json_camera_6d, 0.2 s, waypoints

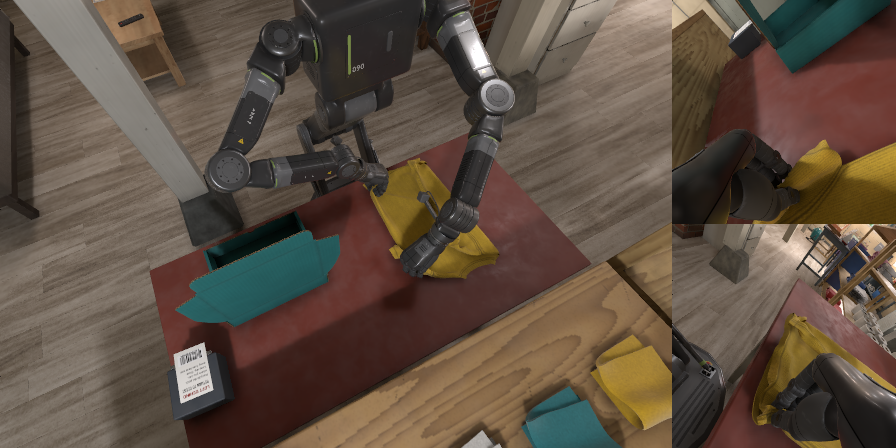R 117 -121 1105, 3 48 88, 93 -34 16, 0, tips 14 41 125, 21 51 126, 2 49 125, -12 47 122, -28 49 110. L 213 115 970, 6 47 88, 82 -52 22, 0, tips 17 -38 125, 23 -54 126, 4 -48 126, -12 -47 122, -27 -49 109. Base. Camera 932, -5 -48 -88
{"right": {"position": [0.117, -0.121, 1.105], "rotation": [-0.377, -0.806, 0.457, 0.926, -0.345, 0.157], "gripper": 0.000, "thumb": [0.014, 0.041, 0.125], "index": [0.021, 0.051, 0.126], "middle": [0.002, 0.049, 0.125], "ring": [-0.012, 0.047, 0.122], "little": [-0.028, 0.049, 0.110]}, "left": {"position": [0.213, 0.115, 0.970], "rotation": [-0.563, -0.712, 0.420, 0.824, -0.522, 0.218], "gripper": 0.000, "thumb": [0.017, -0.038, 0.125], "index": [0.023, -0.054, 0.126], "middle": [0.004, -0.048, 0.126], "ring": [-0.012, -0.047, 0.122], "little": [-0.027, -0.049, 0.109]}, "base": [0.000, 0.000, 0.000]}

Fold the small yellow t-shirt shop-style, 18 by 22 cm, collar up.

{"right": {"position": [0.119, -0.121, 1.105], "rotation": [-0.377, -0.806, 0.457, 0.926, -0.345, 0.157], "gripper": 0.000, "thumb": [0.019, 0.080, 0.105], "index": [0.019, 0.030, 0.116], "middle": [0.004, 0.040, 0.121], "ring": [-0.012, 0.047, 0.122], "little": [-0.028, 0.050, 0.110]}, "left": {"position": [0.216, 0.115, 0.972], "rotation": [-0.562, -0.712, 0.421, 0.825, -0.522, 0.217], "gripper": 0.000, "thumb": [0.020, -0.077, 0.105], "index": [0.019, -0.033, 0.116], "middle": [0.006, -0.037, 0.120], "ring": [-0.012, -0.047, 0.122], "little": [-0.027, -0.048, 0.109]}, "base": [0.000, 0.000, 0.000]}
